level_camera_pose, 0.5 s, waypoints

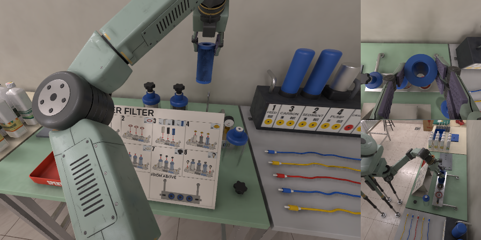R 84 140 574, 8 76 64, 99 0 -12, 54. Base. Camera 544, 0 61 79, 100 0 0
R521535393508576564599500488054 B500500500

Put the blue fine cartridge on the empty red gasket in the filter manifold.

R521535393508576564599500488049 B491478500
